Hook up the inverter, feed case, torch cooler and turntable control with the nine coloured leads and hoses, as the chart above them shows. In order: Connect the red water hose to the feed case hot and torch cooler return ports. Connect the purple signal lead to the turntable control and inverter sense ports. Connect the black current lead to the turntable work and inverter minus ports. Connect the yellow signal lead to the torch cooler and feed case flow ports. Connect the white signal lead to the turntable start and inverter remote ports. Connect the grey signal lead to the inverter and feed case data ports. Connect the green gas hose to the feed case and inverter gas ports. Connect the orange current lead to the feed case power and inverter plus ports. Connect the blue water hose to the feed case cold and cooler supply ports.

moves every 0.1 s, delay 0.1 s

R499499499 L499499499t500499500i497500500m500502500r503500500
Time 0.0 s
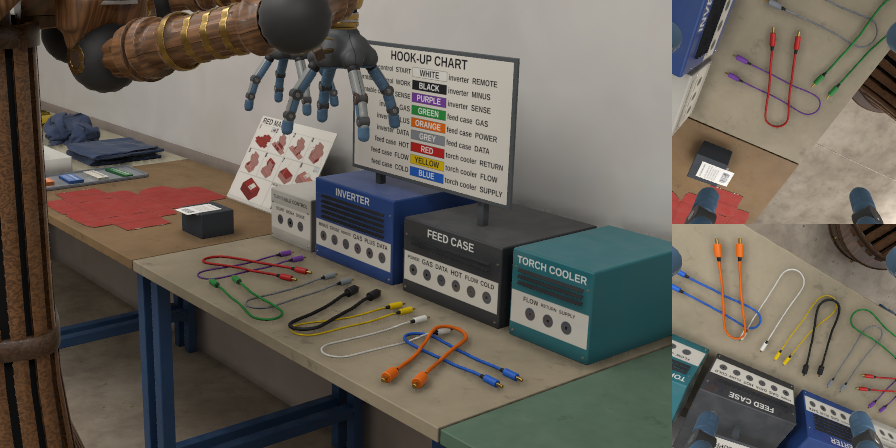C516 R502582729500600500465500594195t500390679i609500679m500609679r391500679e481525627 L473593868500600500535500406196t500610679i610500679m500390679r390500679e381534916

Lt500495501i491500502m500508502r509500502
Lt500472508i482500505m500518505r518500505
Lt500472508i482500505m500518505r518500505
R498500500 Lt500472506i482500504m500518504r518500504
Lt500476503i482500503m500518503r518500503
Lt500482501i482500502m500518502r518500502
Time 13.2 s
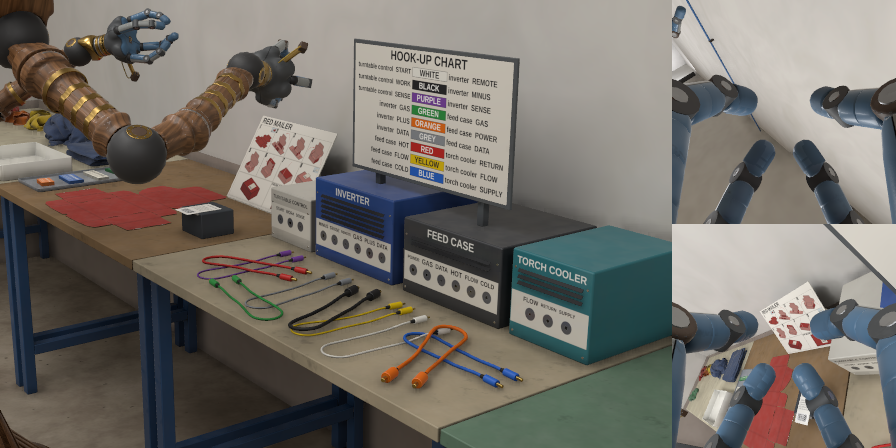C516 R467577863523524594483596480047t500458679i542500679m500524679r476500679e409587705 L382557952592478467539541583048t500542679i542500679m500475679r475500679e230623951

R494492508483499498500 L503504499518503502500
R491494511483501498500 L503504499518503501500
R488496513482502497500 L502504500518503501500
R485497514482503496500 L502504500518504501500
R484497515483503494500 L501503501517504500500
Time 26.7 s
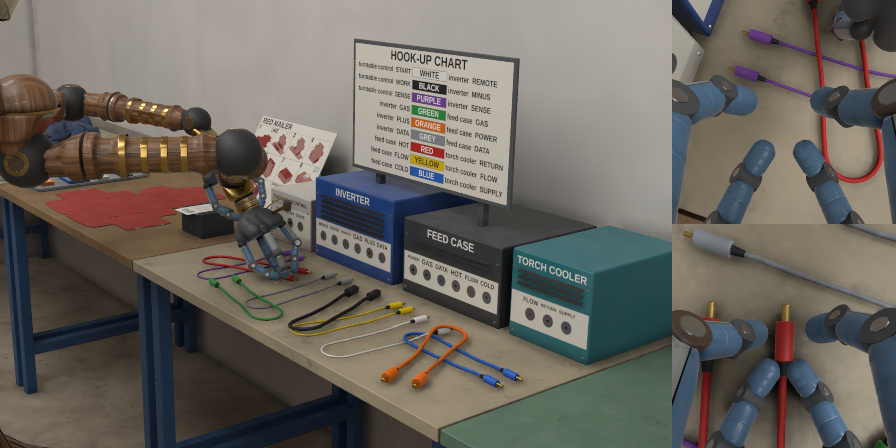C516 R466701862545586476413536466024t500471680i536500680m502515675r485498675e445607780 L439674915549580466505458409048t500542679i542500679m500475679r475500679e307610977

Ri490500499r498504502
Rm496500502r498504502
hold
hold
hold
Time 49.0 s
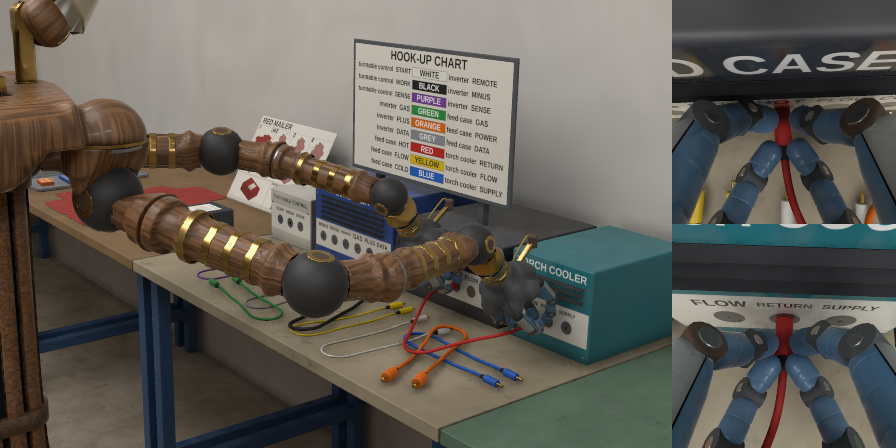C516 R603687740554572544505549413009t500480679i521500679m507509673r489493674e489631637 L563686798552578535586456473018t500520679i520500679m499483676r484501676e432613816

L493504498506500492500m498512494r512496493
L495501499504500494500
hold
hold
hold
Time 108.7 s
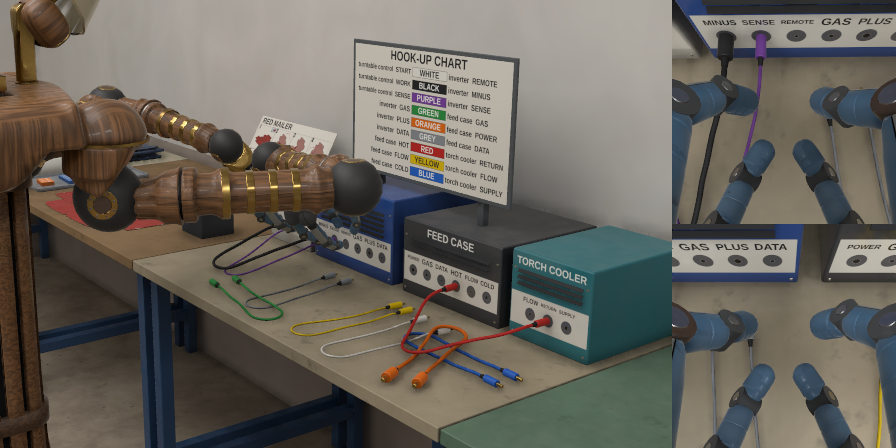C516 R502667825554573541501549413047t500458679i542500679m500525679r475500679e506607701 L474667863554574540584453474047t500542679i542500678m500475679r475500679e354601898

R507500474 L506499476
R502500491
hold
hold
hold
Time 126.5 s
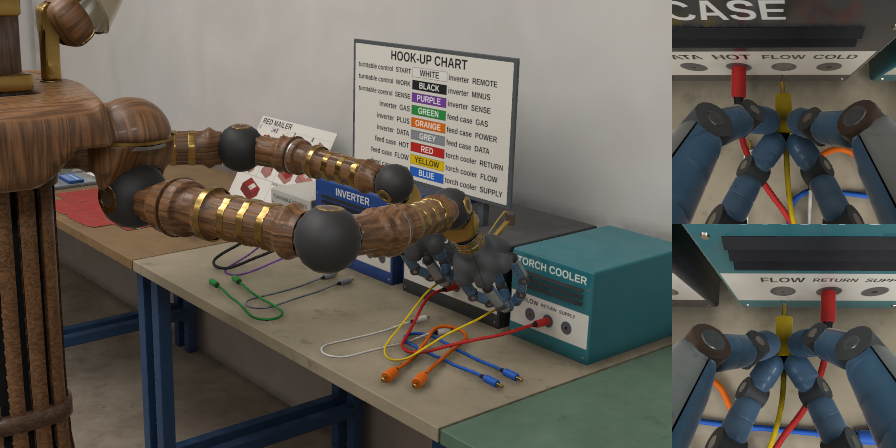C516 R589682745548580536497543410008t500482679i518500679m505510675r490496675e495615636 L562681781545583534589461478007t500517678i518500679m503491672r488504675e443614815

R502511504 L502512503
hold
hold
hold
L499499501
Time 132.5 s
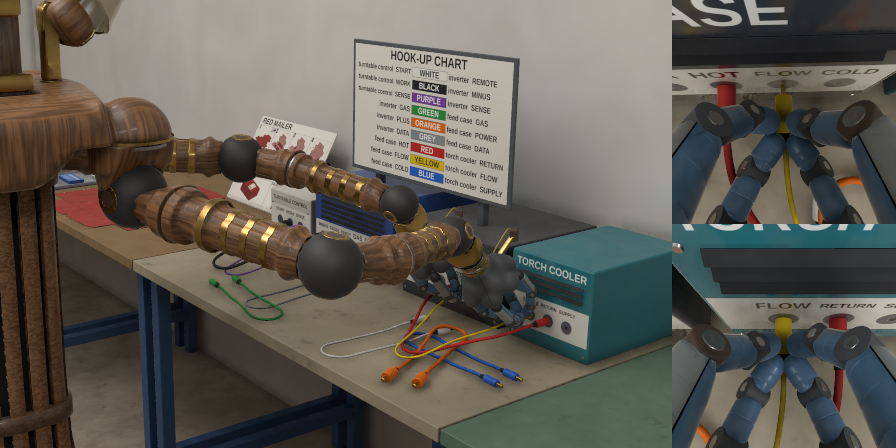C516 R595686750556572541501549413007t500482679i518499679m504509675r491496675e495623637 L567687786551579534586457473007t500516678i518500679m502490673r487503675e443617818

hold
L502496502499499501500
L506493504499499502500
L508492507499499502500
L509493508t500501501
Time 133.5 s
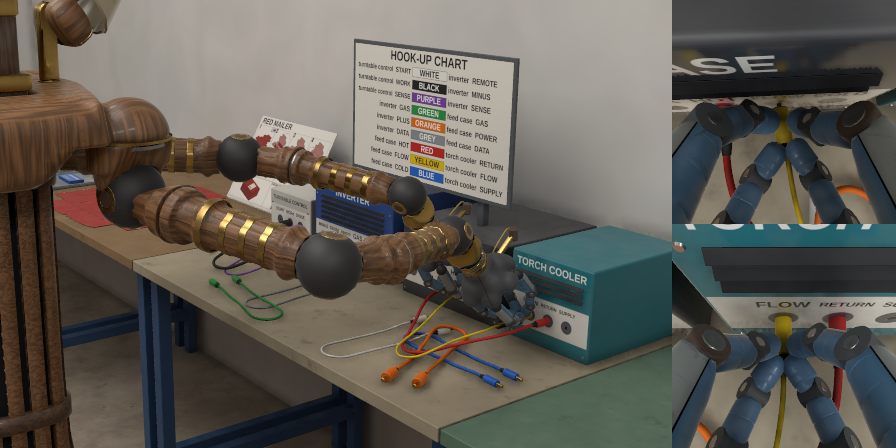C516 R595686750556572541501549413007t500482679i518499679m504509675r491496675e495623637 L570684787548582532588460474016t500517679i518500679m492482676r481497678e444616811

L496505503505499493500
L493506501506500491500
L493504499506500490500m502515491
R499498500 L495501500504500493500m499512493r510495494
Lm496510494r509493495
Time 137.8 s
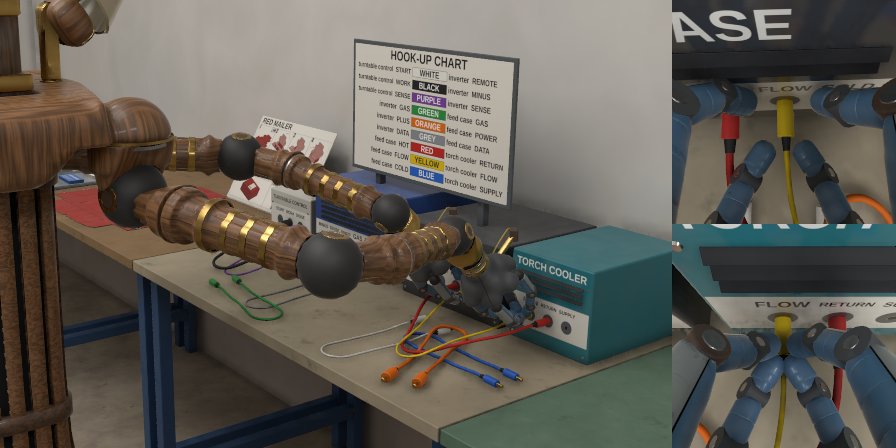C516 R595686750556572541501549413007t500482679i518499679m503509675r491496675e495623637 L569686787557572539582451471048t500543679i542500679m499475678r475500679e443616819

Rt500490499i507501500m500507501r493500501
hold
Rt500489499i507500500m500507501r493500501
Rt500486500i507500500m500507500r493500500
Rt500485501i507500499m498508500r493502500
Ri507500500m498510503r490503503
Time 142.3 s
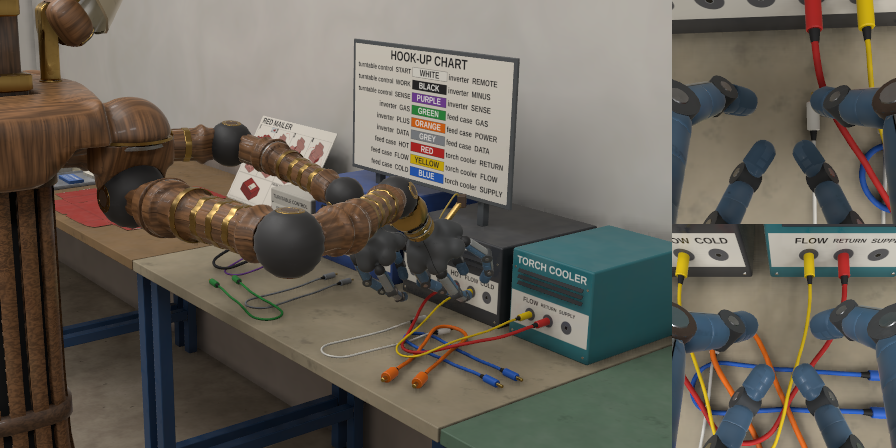C516 R565666739554574540500548412047t500458679i542500679m500524679r475500679e479608618 L538687790547582533588459475048t500543679i542500679m500475678r475500679e435614844

L500518503
L500518501
L502513495
L505508490
L508503486
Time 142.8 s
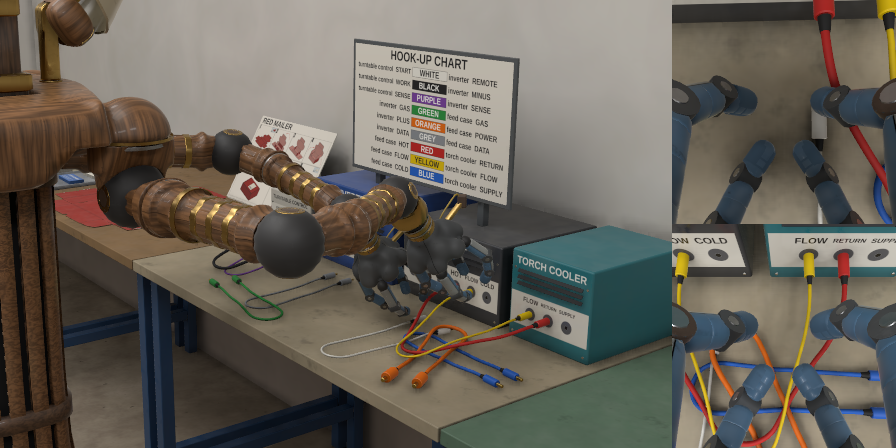C516 R565666739554574540500548412047t500458679i542500679m500524679r475500679e479609618 L540695789547582533588459475048t500543679i542500679m500475678r475500679e436619841

L510501485
L509503487
L506507490
L502511495
L500513498
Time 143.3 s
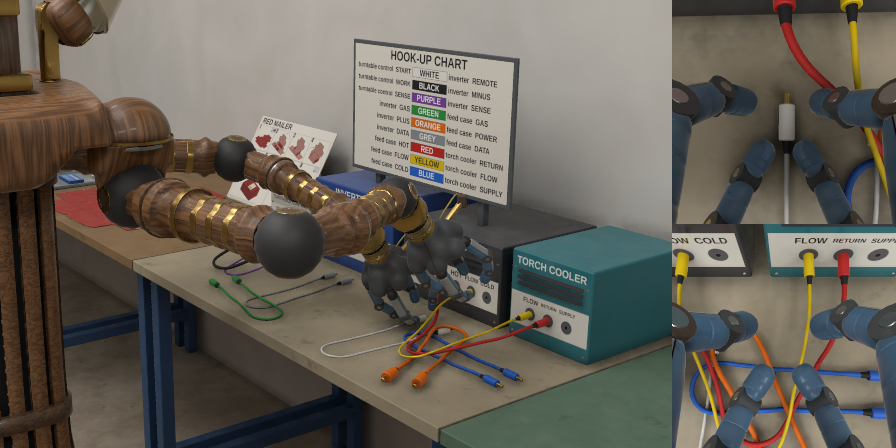C516 R565666739554574540500548412047t500458679i542500679m500524679r475500679e479609618 L544699783547582533588459476047t500541678i542500679m500475678r475500679e438621834

L499510499500501500500
Lm498498502r497499502
Lm495495504r493497504
Lm493494504r490495505
Lm490492504r488494505
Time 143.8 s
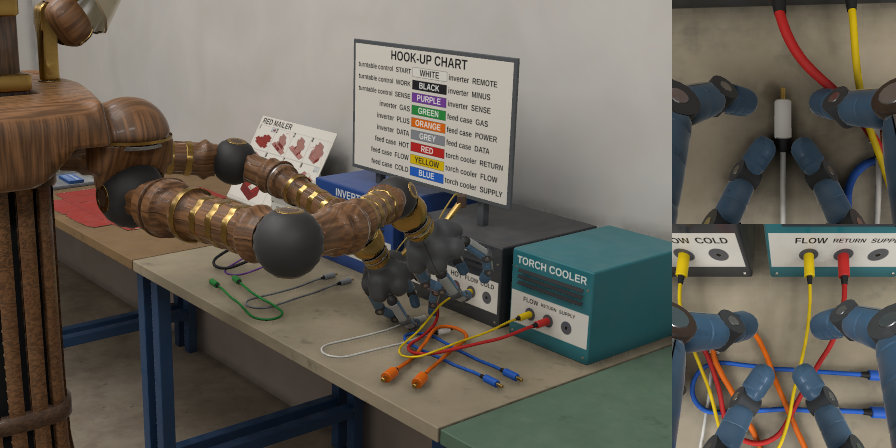C516 R565666739554574540500548412047t500458679i542500679m500524679r475500679e479609618 L544700783547582533588459475043t500541678i542500679m502478678r479501678e438622833

Lm493507499r507496499
Lm495514493r512497495
Lm497513493
Lm499505497r503498499
Lm496502499r499496501
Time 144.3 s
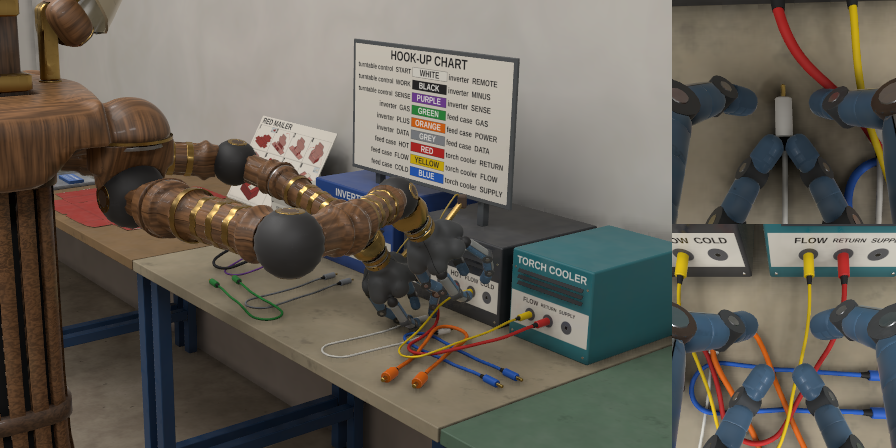C516 R565666739554574540500548412047t500458679i542500679m500524679r475500679e479609618 L544701783547582532588459475036t500541678i542500679m501486675r486502675e438623833

Lm496503499r497496502
Lm497504498r498497502
hold
Lm497506496r499497501
Lm496508495r499497501
Lm496509495
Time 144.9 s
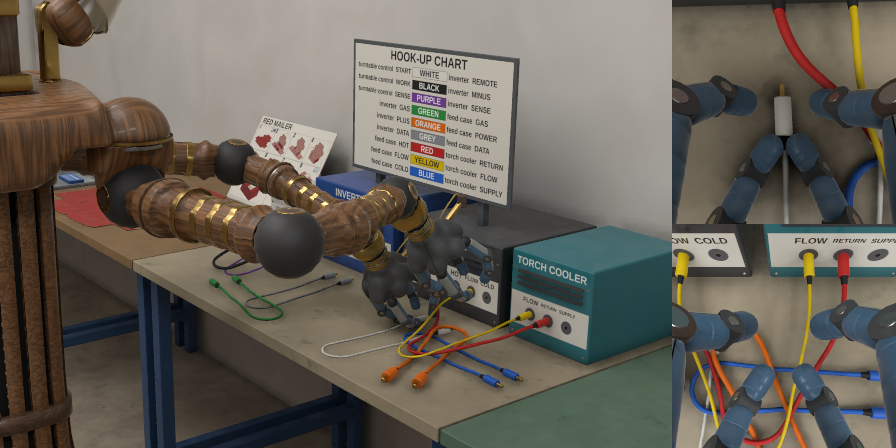C516 R565666739554574540500548412047t500458679i542500679m500524679r475500679e479609618 L544701783548582532588459475035t500541678i542500679m501487675r486502676e438623833

Lm496509495
Lm496509495
hold
Lm499510497r509497498
Lm499513491r515496490
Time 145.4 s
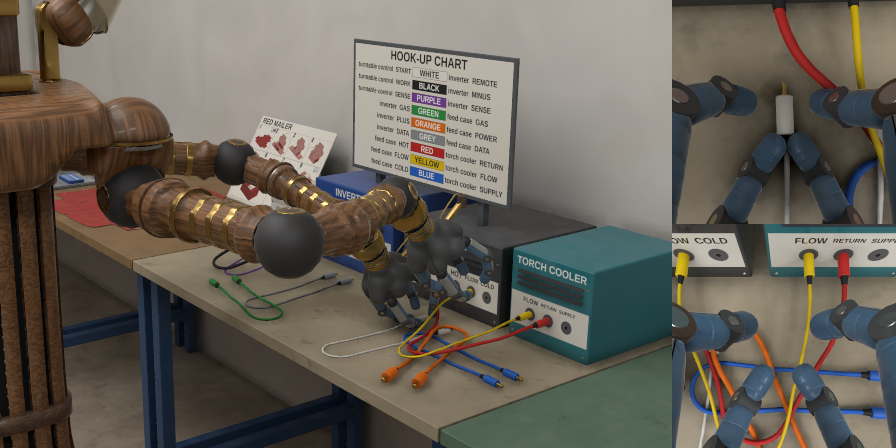C516 R565666739554574540500548412047t500458679i542500679m500524679r475500679e479609618 L544701783548582532588459475032t500541678i542500679m501490674r486503676e438623833

Lr515496490
L499500501m497510492r512495491
Lm494506496r508493495
Lr507492496
hold
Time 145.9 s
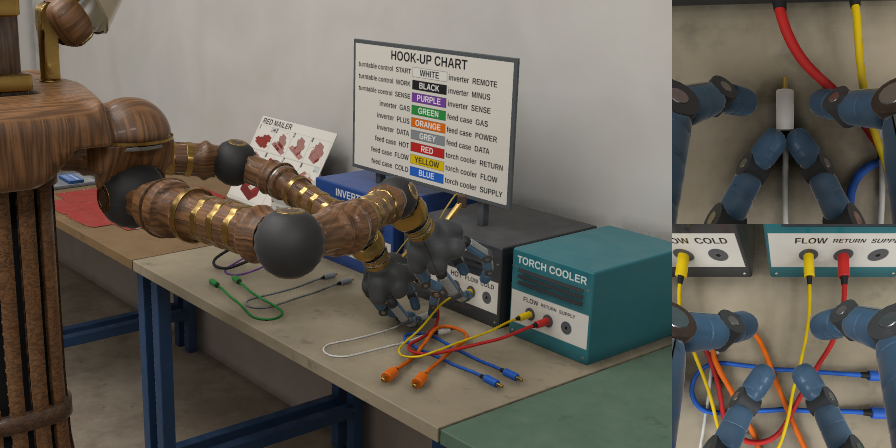C516 R565666739554574540500548412047t500458679i542500679m500524679r475500679e479609618 L544701783547582533588459475028t500541678i542500679m505493671r490506674e438623833

hold
hold
hold
L497492500
L495484500
L491479501
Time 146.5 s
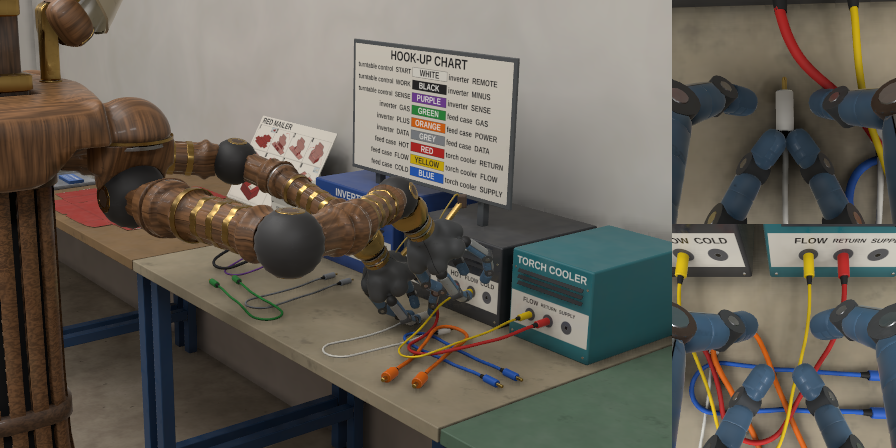C516 R565666739554574540500548412047t500458679i542500679m500524679r475500679e479609618 L543698783547582532588459475029t500541678i542500679m504493671r490506674e438621834

L487479503
L482481506
L479486508
L480491508
L483495508
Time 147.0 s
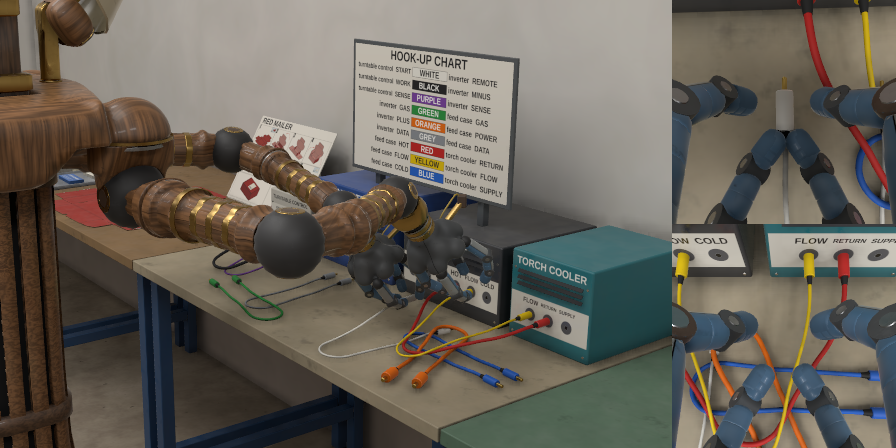C516 R565666739554574540500548412047t500458679i542500679m500524679r475500679e479609618 L534690786548582532588459475030t500542679i542500679m504493671r490506674e435616843

L489498505
hold
L499499500
hold
hold
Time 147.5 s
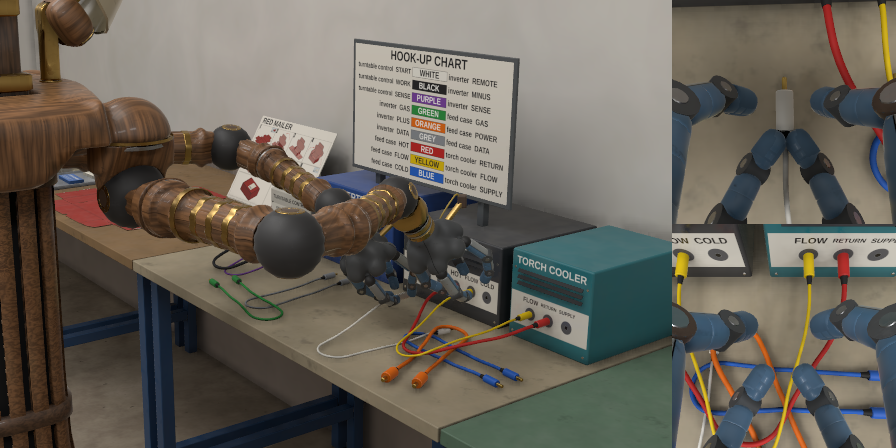C516 R565666739554574540500548412047t500458679i542500679m500524679r475500679e479609618 L532690787547582533588459475030t500542679i542500679m504493671r490506674e434616845

hold
Lt500491503i493500501r510494494
Lr511494493
Lt500491503i493500501r512495492
Lt500486499i493500501
Lt500484497i493500501r513495492
Lt500486497i493500501
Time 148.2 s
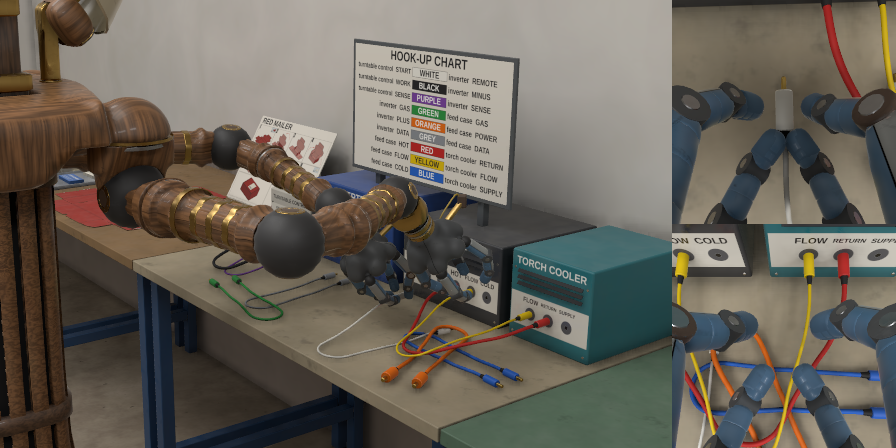C516 R565666739554574540500548412047t500458679i542500679m500524679r475500679e479609618 L532690787547582533588459475015t500528682i534500681m505493671r490506674e434616845

hold
Li492500499
Lt500496498i490500498
Lt500497499i490500498
Lt500498499
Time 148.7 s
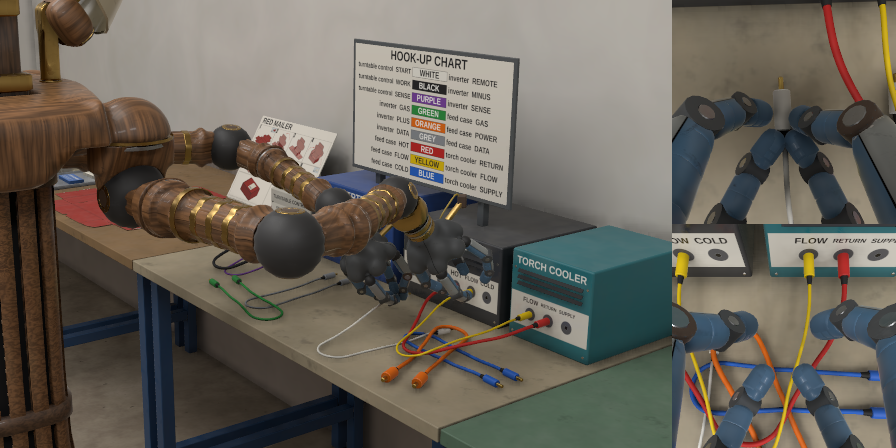C516 R565666739554574540500548412047t500458679i542500679m500524679r475500679e479609618 L532690787547582533588459475007t500519680i523500680m505492672r492506673e434616845

Li496501499m494508495
Li494501498
L498497500
R498498500 L497489498501501499500
R498497499 L496478496501502498500t500497498i496500498
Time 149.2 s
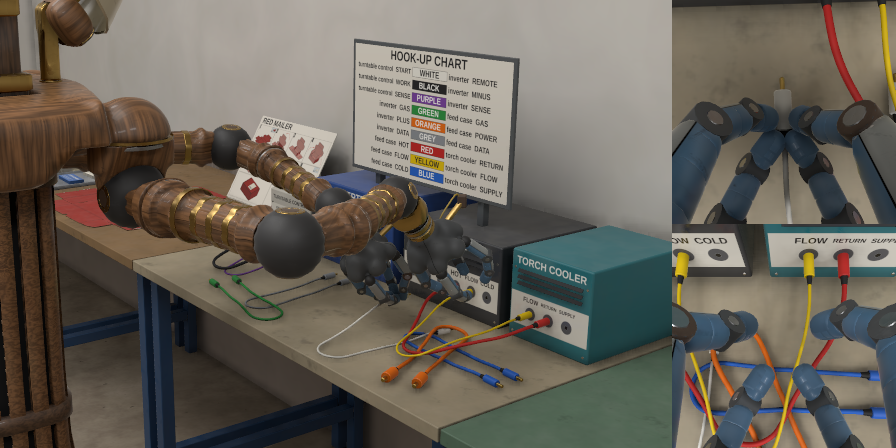C516 R565666739554574540500548412047t500458679i542500679m500524679r475500679e479608618 L532689787547582533588459475008t500519680i519500680m505492672r492506673e434615845

R499496498 L495468494501503497500t500495497i495500497
R499496498 L494462493502503497500t500493496i493500496
R499496498 L493459493503503497500t500497499i491501495
R499496498 L494457492503504497500t500498499i490501494
R499496498 L495456492502504497500i489501494
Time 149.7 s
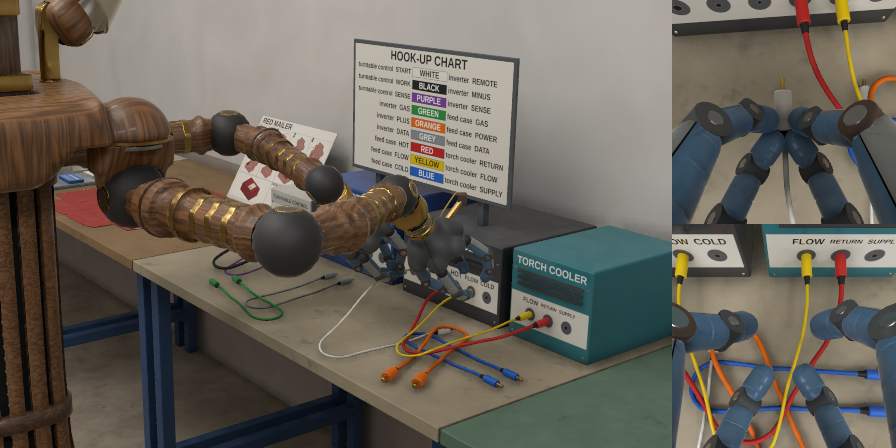C516 R565665738554574540500548412047t500458679i542500679m500524679r475500679e478607617 L529671783554578532584455468007t500519679i518500679m505492672r492506673e434604847

R499496498 L494457492502504497500i499500500
R499496498 L494457492502504496500t500497499
R499495498 L495457491502504496500t500495499i498500501
R499495498 L496456491502504497500t500497499i496501500
R499495497 L496457491502504497500t500498499i495501499
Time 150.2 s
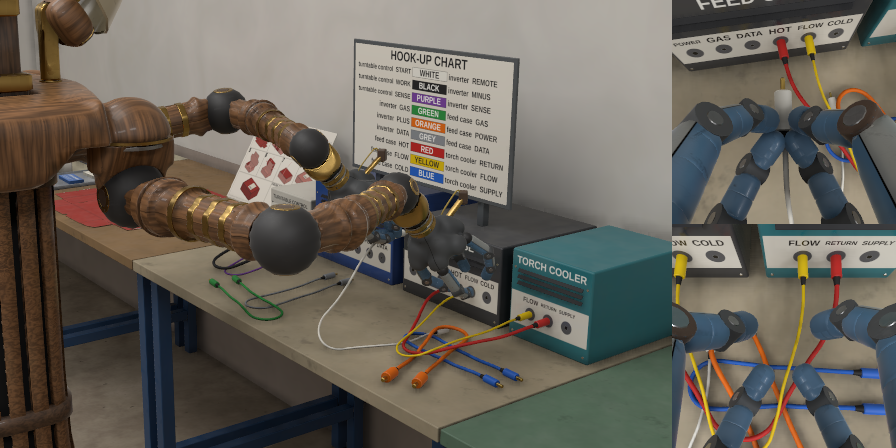C516 R565663737554574540500548412047t500458679i542500679m500524679r475500679e477606617 L528647778562573531577451460007t500518680i519500680m504492672r492505673e432591847

R499495497 L496457491502504496500t500499499i494501497
R499494497 L496457491501504496500
R499494497 L497456491501504496500
R499494496 L498457491502504497500
R499494496 L499457490502504497500
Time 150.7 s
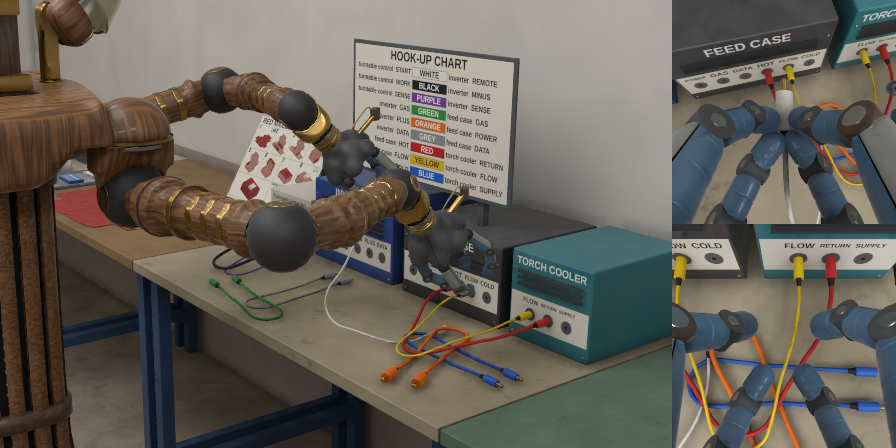C516 R566661735554574540500548412047t500458679i542500679m500524679r475500679e476605616 L527623773569567528571448452008t500519680i518500680m504492672r492505673e429578846

R499494496 L499457490501504496500
R499494497 L500457490501505496500
R499494497 L501458491501505496500
R499495497 L501457491501504496500e499489492
R499495497 L501457491501504496500e504501492
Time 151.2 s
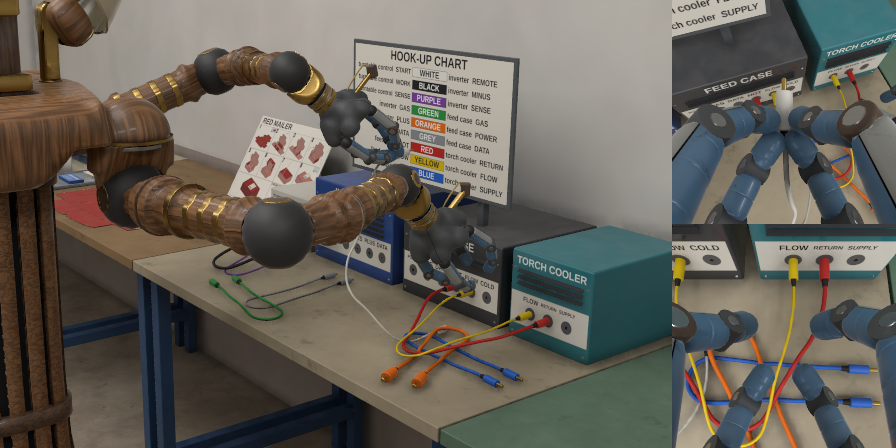C516 R566659733554574540500548412047t500458679i542500679m500524679r475500679e475603614 L528600768575562523563445445008t500519680i518500680m504492672r492505673e427569843

R499495497 L501456492501504496500e504501492
R499495497 L501457493501504497500
R499495497 L500456493501504496500e501494492
R499495497 L499456494501504496500e504501492
R499495498 L499457496501504496500e502496492
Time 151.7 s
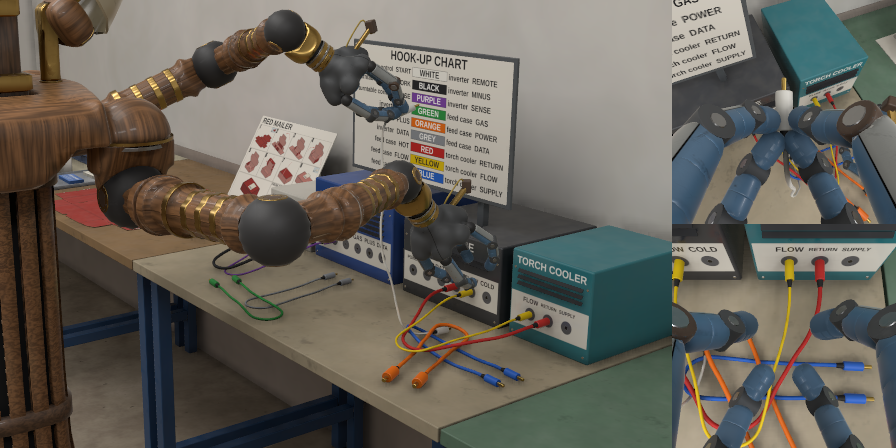C516 R566657731554574540500548412047t500458679i542500679m500524679r475500679e473602614 L529577763580557518555442440008t500519680i517500680m504492672r492505673e428567839

R499496498 L500456497501504497500e499490491
R498496498 L499455496500504497500i500500499e503497488
R498496498 L498456497500504496500t500497498i500501498e504498488
R499496498 L498458499501503496500i501501498
R499496498 L498459500501503496500t500498499i499501498
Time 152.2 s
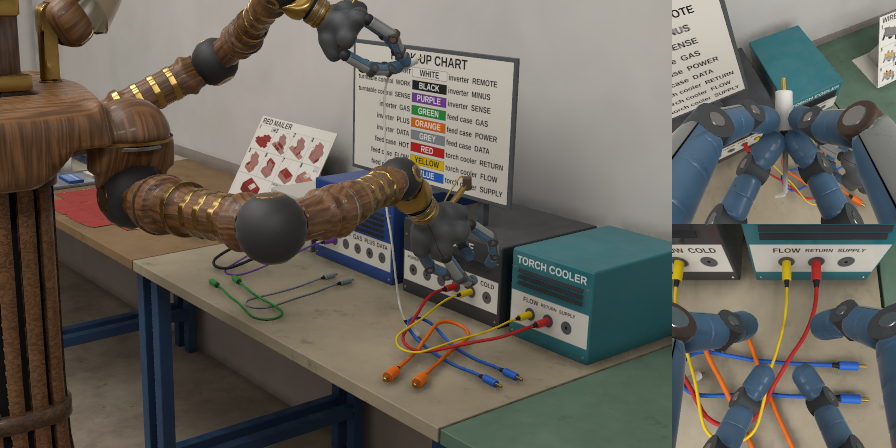C516 R566655730554574540500548412047t500458679i542500679m500524679r475500679e472601613 L530553761584553512547440435008t500519679i518500679m504492672r492505673e427562834

R499496499 L497465499i498501498e501494489
R499497499 L498473500500502498500i496501499e507504488
R499498499 L499486500e506506492
Li498500501
Li497500501
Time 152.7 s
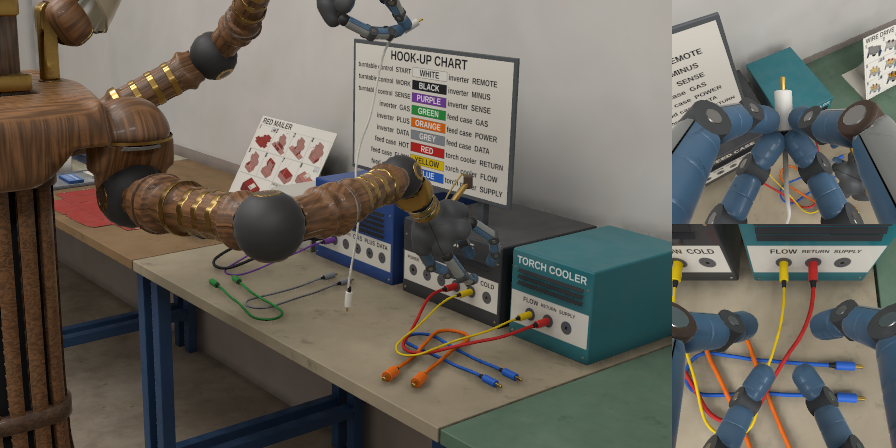C516 R566654729554574540500548412047t500458679i542500679m500524679r475500679e472600613 L530539761586550510543439434008t500519679i518500679m504492672r492505673e428561831

Li496499500
Li495499500
Li495500498
Li495500497
hold
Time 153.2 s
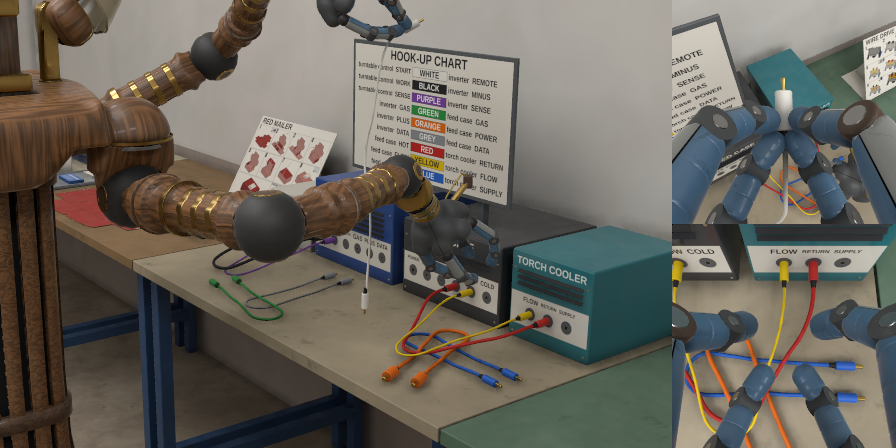C516 R566654729554574540500548412047t500458679i542500679m500524679r475500679e472600613 L530539761586550510543439434008t500519680i517500680m503492673r492505673e428561831

hold
L497499500
hold
hold
hold
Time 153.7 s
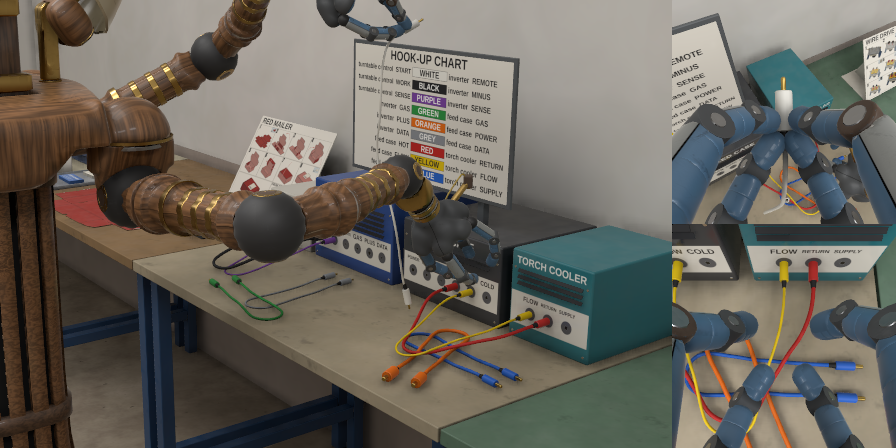C516 R566654729554574540500548412047t500458679i542500679m500524679r475500679e472600613 L530539761586550510543439434008t500519680i517500680m504492673r492505673e428561831

hold
hold
hold
hold
hold
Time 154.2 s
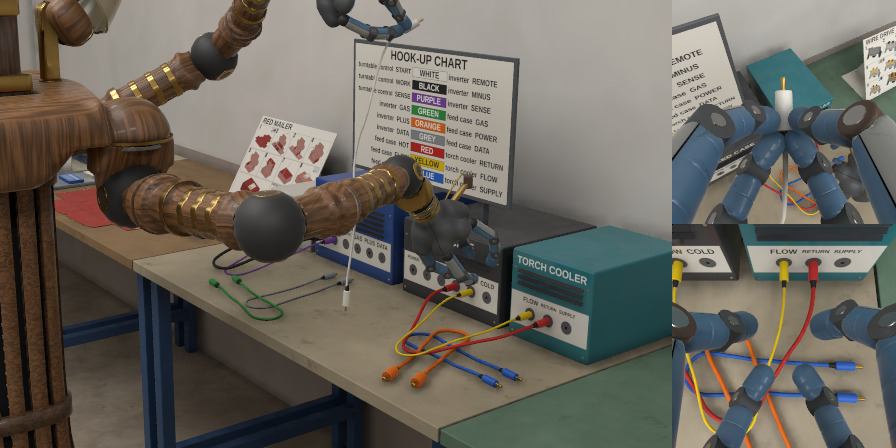C516 R566654729554574540500548412047t500458679i542500679m500524679r475500679e472600613 L530539761586550510543439434008t500519680i517500680m504492673r492505673e428561831

hold
hold
hold
hold
hold
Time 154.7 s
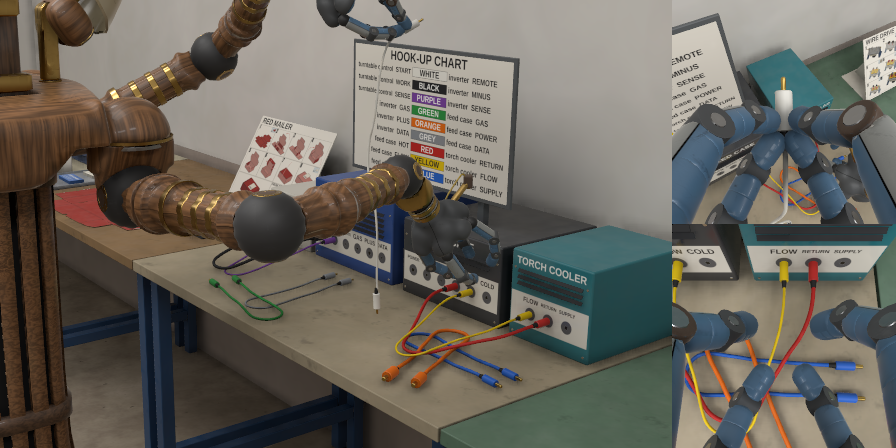C516 R566654729554574540500548412047t500458679i542500679m500524679r475500679e472600613 L530539761586550510543439434008t500519680i517500680m504492673r492505673e428561831

hold
hold
hold
hold
hold
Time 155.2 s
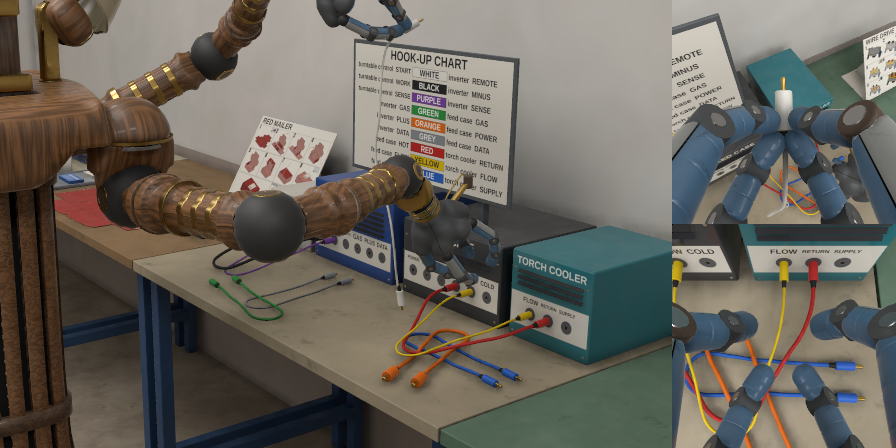C516 R566654729554574540500548412047t500458679i542500679m500524679r475500679e472600613 L530539761586550510543439434008t500519680i517500680m504492673r492505673e428561831

hold
hold
hold
hold
hold
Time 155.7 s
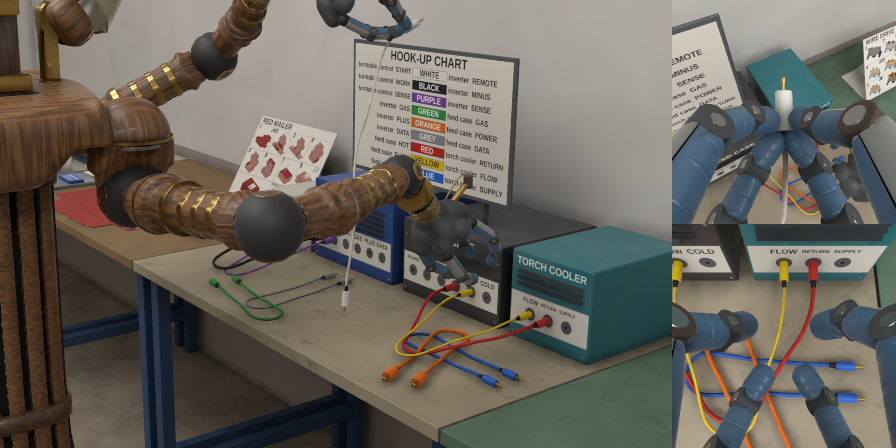C516 R566654729554574540500548412047t500458679i542500679m500524679r475500679e472600613 L530539761586550510543439434008t500519680i517500680m504492673r492505673e428561831

hold
hold
hold
hold
hold
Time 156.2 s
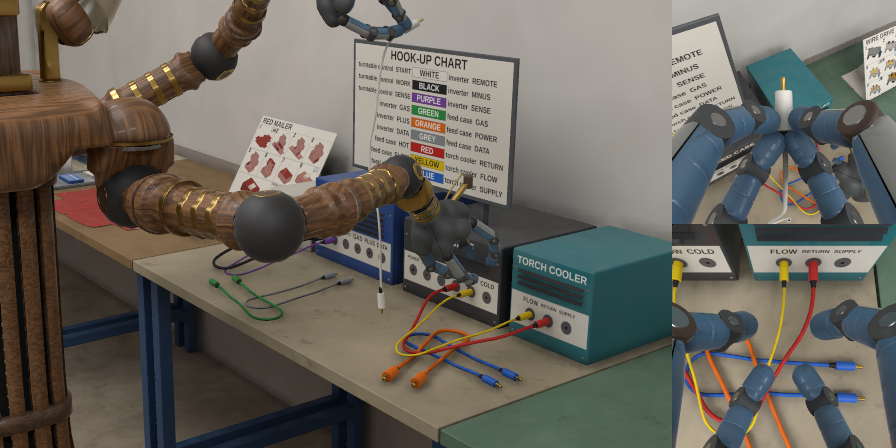C516 R566654729554574540500548412047t500458679i542500679m500524679r475500679e472600613 L530539761586550510543439434008t500519680i517500680m504492673r492505673e428561831

hold
hold
hold
hold
hold
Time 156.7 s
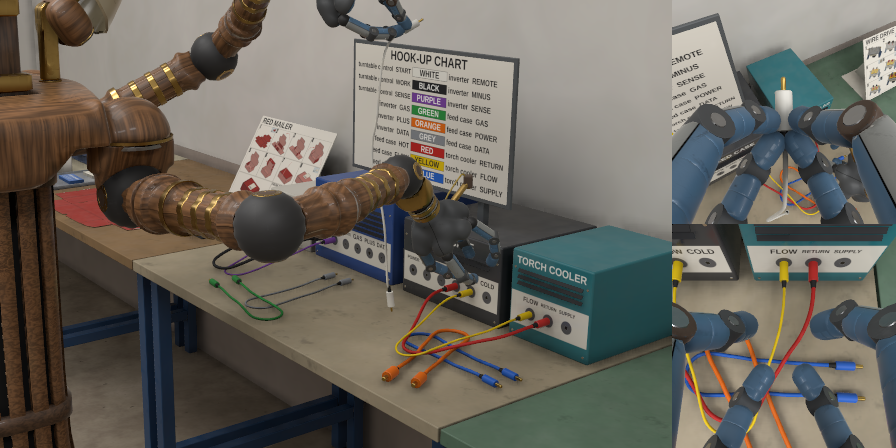C516 R566654729554574540500548412047t500458679i542500679m500524679r475500679e472600613 L530539761586550510543439434008t500519680i517500680m504492673r492505673e428561831

hold
hold
hold
hold
hold
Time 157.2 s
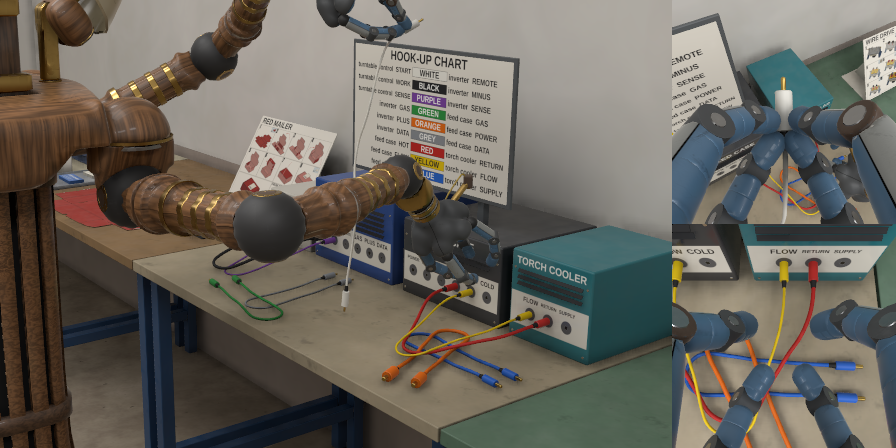C516 R566654729554574540500548412047t500458679i542500679m500524679r475500679e472600613 L530539761586550510543439434008t500519680i517500680m504492673r492505673e428561831

hold
hold
hold
hold
hold
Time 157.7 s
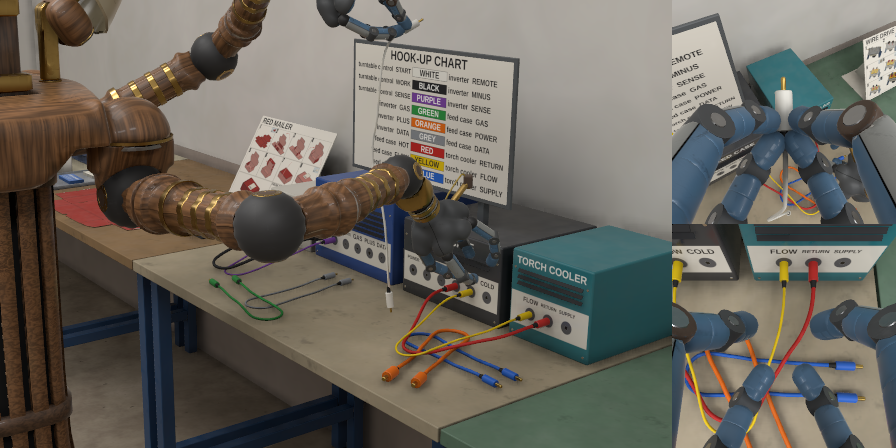C516 R566654729554574540500548412047t500458679i542500679m500524679r475500679e472600613 L530539761586550510543439434008t500519680i517500680m504492673r492505673e428561831

hold
hold
hold
hold
hold
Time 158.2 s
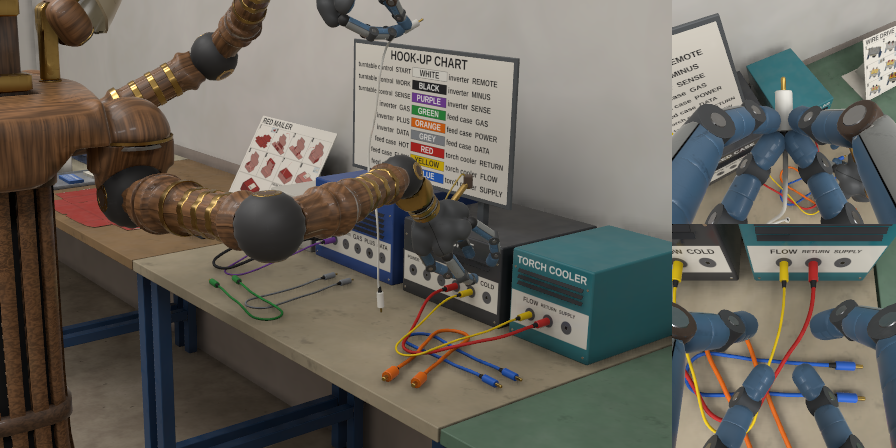C516 R566654729554574540500548412047t500458679i542500679m500524679r475500679e472600613 L530539761586550510543439434008t500519680i517500680m504492673r492505673e428561831

hold
hold
hold
hold
hold
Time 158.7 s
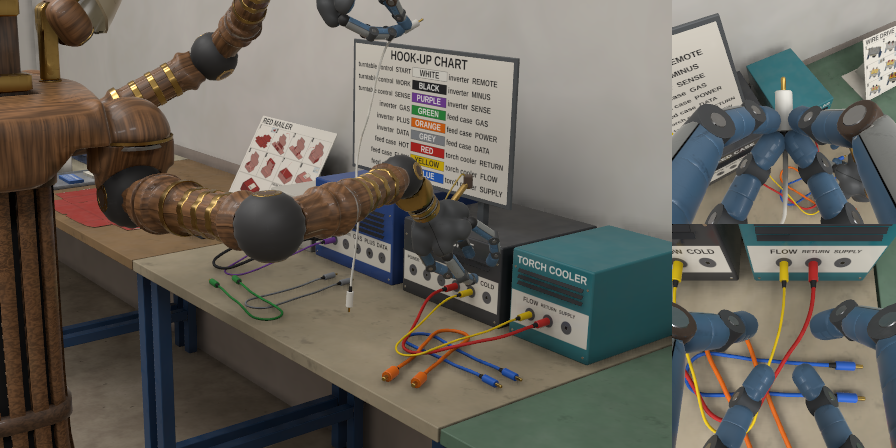C516 R566654729554574540500548412047t500458679i542500679m500524679r475500679e472600613 L530539761586550510543439434008t500519680i517500680m504492673r492505673e428561831

hold
hold
hold
hold
hold
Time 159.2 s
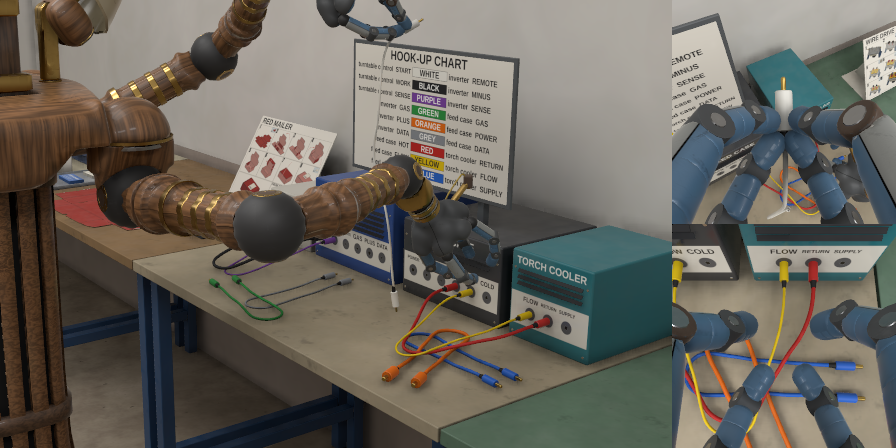C516 R566654729554574540500548412047t500458679i542500679m500524679r475500679e472600613 L530539761586550510543439434008t500519680i517500680m504492673r492505673e428561831

hold
hold
hold
hold
hold
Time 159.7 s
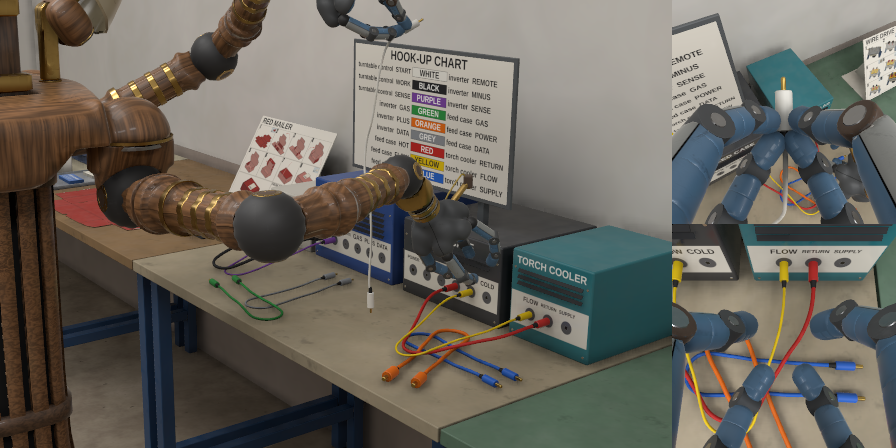C516 R566654729554574540500548412047t500458679i542500679m500524679r475500679e472600613 L530539761586550510543439434008t500519680i517500680m504492673r492505673e428561831

hold
hold
hold
hold
hold
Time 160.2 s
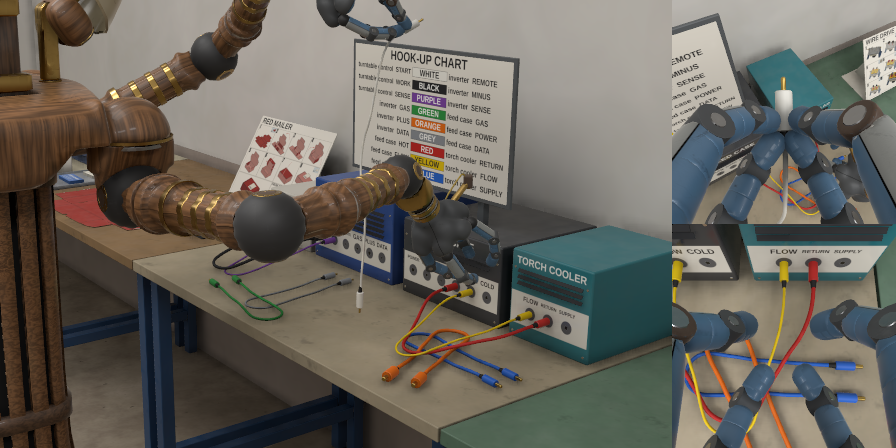C516 R566654729554574540500548412047t500458679i542500679m500524679r475500679e472600613 L530539761586550510543439434008t500519680i517500680m504492673r492505673e428561831

hold
hold
hold
hold
hold
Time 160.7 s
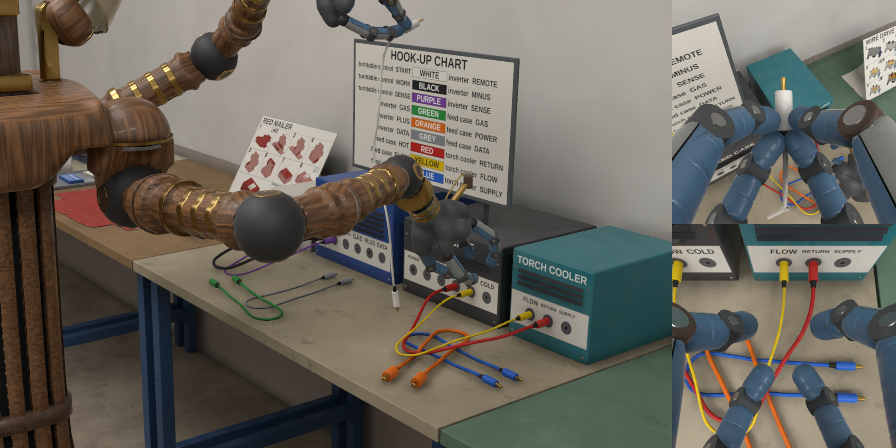C516 R566654729554574540500548412047t500458679i542500679m500524679r475500679e472600613 L530539761586550510543439434008t500519680i517500680m504492673r492505673e428561831

hold
hold
hold
hold
hold
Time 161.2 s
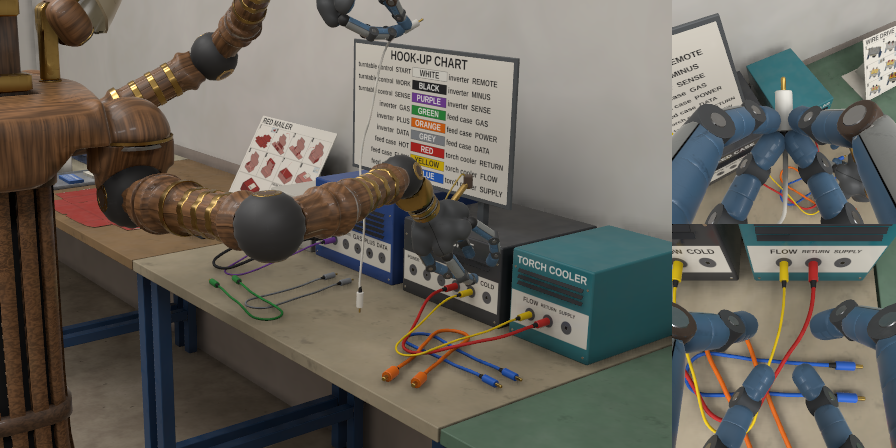C516 R566654729554574540500548412047t500458679i542500679m500524679r475500679e472600613 L530539761586550510543439434008t500519680i517500680m504492673r492505673e428561831

hold
hold
hold
hold
hold
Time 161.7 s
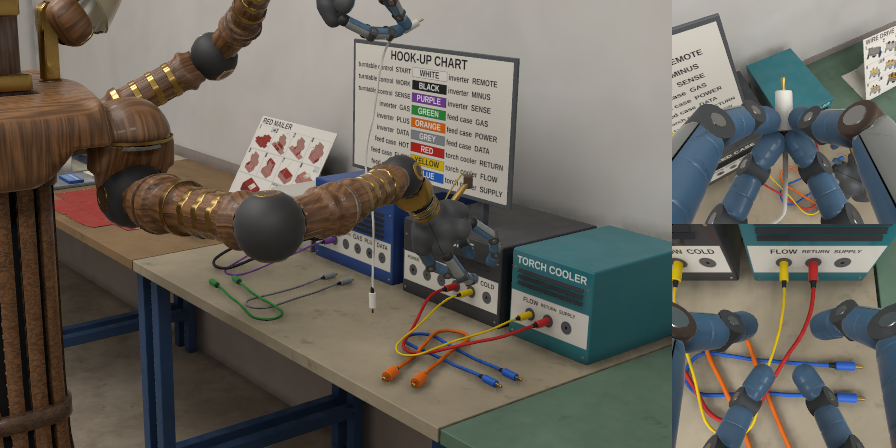C516 R566654729554574540500548412047t500458679i542500679m500524679r475500679e472600613 L530539761586550510543439434008t500519680i517500680m504492673r492505673e428561831

hold
hold
hold
hold
hold
